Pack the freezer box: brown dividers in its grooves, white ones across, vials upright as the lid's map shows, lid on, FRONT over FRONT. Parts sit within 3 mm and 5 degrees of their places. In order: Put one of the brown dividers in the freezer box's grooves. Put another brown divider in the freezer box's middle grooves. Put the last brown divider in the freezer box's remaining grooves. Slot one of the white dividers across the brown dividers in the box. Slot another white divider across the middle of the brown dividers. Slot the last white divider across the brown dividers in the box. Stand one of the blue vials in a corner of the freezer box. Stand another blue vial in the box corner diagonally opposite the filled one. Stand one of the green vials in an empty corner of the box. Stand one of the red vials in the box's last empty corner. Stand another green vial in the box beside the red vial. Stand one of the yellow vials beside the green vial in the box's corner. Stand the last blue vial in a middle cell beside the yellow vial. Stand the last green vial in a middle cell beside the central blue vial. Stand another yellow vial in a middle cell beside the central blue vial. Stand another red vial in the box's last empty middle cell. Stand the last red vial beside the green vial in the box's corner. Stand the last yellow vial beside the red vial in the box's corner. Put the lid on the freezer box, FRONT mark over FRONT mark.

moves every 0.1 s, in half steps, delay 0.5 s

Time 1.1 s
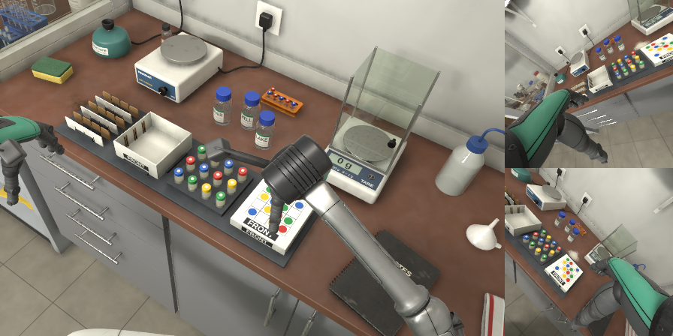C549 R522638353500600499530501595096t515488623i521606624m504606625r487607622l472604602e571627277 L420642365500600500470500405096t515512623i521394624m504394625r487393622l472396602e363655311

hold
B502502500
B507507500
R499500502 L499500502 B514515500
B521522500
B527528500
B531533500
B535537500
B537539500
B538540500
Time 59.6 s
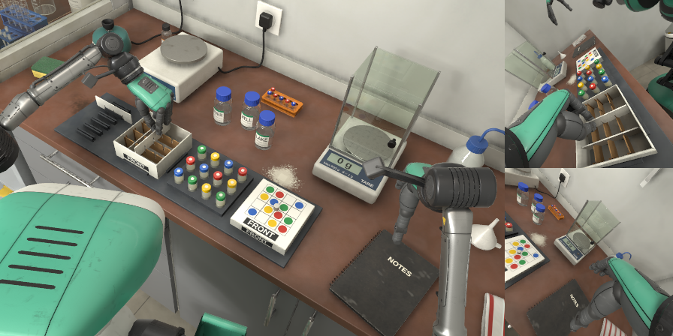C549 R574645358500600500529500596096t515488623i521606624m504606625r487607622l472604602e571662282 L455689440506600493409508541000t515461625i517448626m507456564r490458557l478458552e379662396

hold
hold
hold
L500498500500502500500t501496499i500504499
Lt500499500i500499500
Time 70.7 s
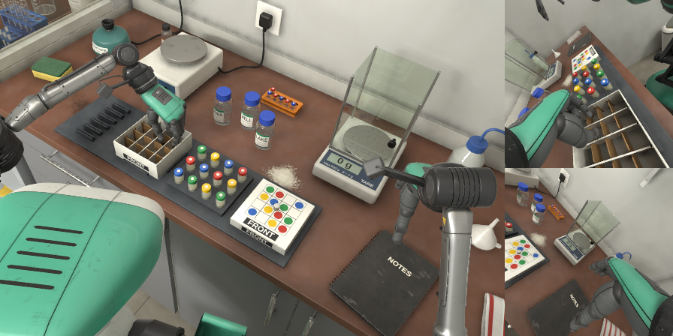C549 R574645358500600500529500596096t515488623i521606624m504606625r487607622l472604602e571662282 L462690435502600497409503541014t515474625i515434626m507456571r490459561l478460555e380661396

L526514434502430501500r500501501
L517520459500446500500l500501501
L506526481500468500500
L501524494500486500500
L501516498
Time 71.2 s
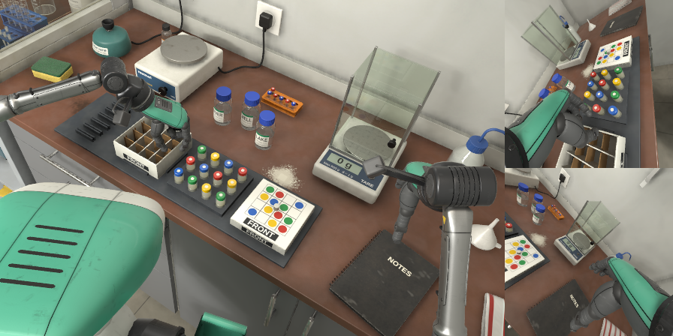C549 R574645358500600500529500596096t515488623i521606624m504606625r487607622l472604602e571662282 L468684421501600500402500482013t515473625i515433626m507456574r490458565l478460558e367651389

L500508500
hold
hold
L500500500
hold
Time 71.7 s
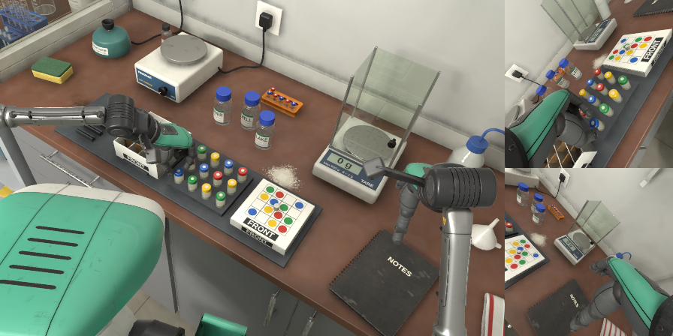C549 R574645358500600500529500596096t515488623i521606624m504606625r487607622l472604602e571662282 L472689411500600501416500446013t515473625i515433626m507456574r490459566l478461559e367644386

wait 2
L499498497500498500500t500494500i500506500
L499498495500496500500
L499498497500496500500t500494500i500506500
L498498499500496500500t500497499i500504499
L500494500t501493497i502508497m500500498r500500499l501500499
L500486500t501489496i502512496m500500497r500500497l501499497
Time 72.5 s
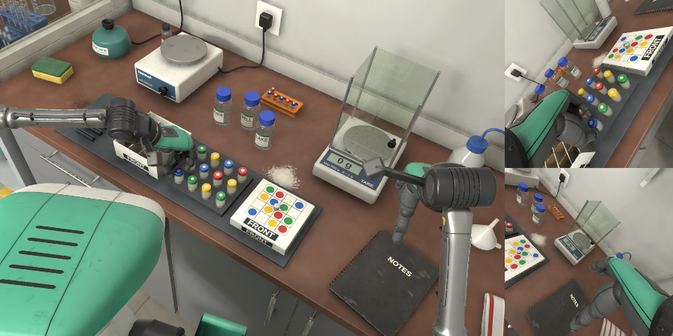C549 R574645358500600500529500596096t515488623i521606624m504606625r487607622l472604602e571662282 L472691411500600500416500446013t515473625i515433626m507456574r490459566l478461559e367645387

L501466498t501487496m500500497e504484493
L498450499500498500500t501488497m500500497r500500497l501500497e503478490
L488438505499488502500m500500497r500500497l500500498e501474487
L476436514501474503500m500500497l500500498
L458454529501454505500m500500497r500500497l500500498
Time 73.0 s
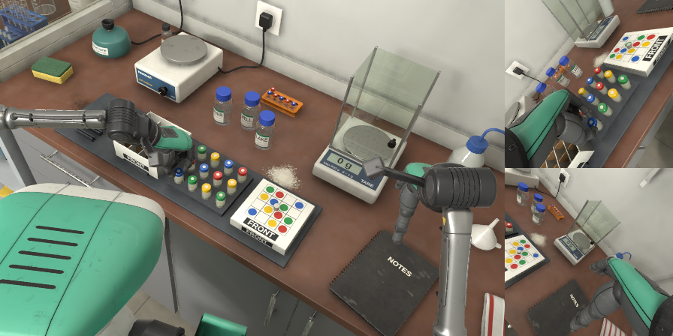C549 R574645358500600500529500596096t515488623i521606624m504606625r487607622l472604602e571662282 L472690411500600500418500443008t515470625i515438626m507456574r490460566l478461559e367644386

L446476538501440505500
L438492545503434506500m500500497r500499497l500499498
L435496546503432506500e496490491
L433500545502432508500m500500497r500499498l500499498e504494498
L435500546502432508500
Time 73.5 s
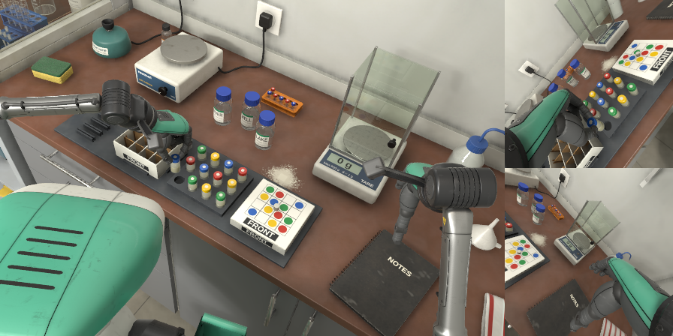C549 R574645358500600500529500596096t515488623i521606624m504606625r487607622l472604602e571662282 L469678412499600500423499436007t515469624i515438625m507456569r490460561l479460555e367639384

L435500546504432509500
L439502543504432509500m500499499r499499499l500499499
L451508534503440506500
L466512524501450505500e526490503
L481512512501470505500e518492501
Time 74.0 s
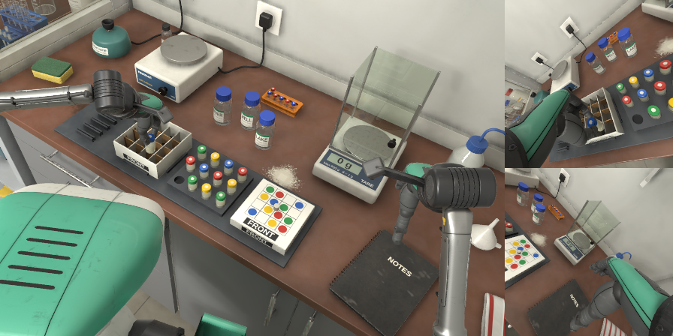C549 R574645358500600500529500596096t515488623i521606624m504606625r487607622l472604602e571662282 L454675423494600499470498405007t515469624i515438625m507456565r490459557l478459552e366635381

L493510505e507496499
L497506501
L497504501
hold
hold
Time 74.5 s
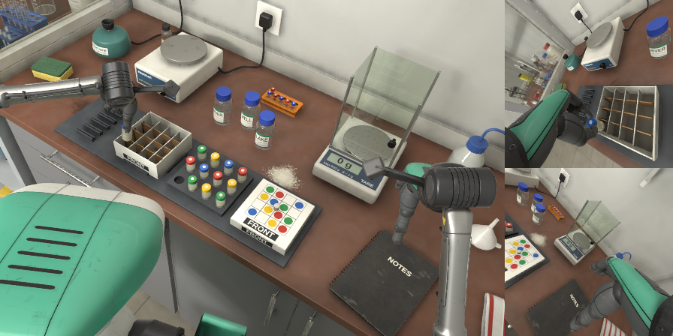C549 R574645358500600500529500596096t515488623i521606624m504606625r487607622l472604602e571662282 L439676433489599496528499404007t515469624i515438625m507455563r490458556l478458551e371633381

hold
hold
hold
L499512497502502497500
L499526497506504494500
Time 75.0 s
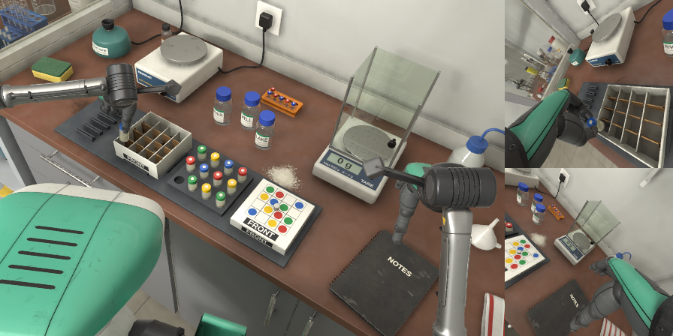C549 R574645358500600500529500596096t515488623i521606624m504606625r487607622l472604602e571662282 L438678433488599496529500404007t515469624i515438625m507455563r490458556l478458551e371633381

L498538499
L498544499
L500542500
L498532499
L498520499
L498512499
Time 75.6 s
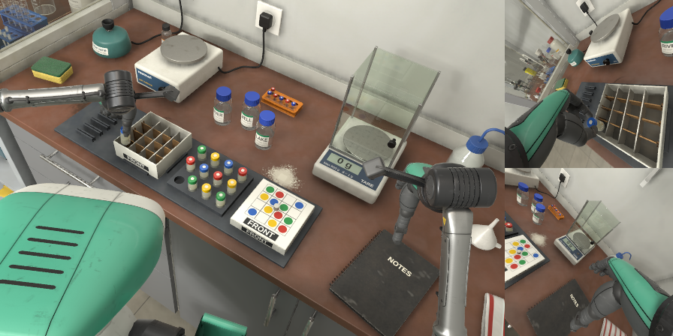C549 R574645358500600500529500596096t515488623i521606624m504606625r487607622l472604602e571662282 L439681433490600499528502404007t515469624i515438625m507455563r490458556l478458551e369634381

hold
hold
Lt503489497r500499500
hold
Lt502491498i501508498
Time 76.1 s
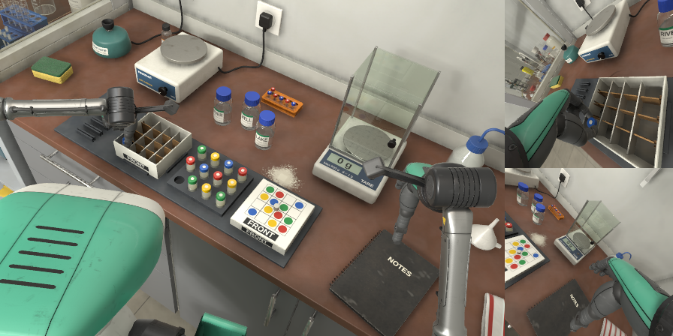C549 R574645358500600500529500596096t515488623i521606624m504606625r487607622l472604602e571662282 L438690433490600499528502404007t515469624i515438625m507455563r490458556l478458551e368637383

Lt500497499i500503499
L500500500500502500500t499500500i500499500r500501500
Lt499501500i500499500
L498500499500498500500t500502500i500498500
L498500499500498500500t500502500i500497500
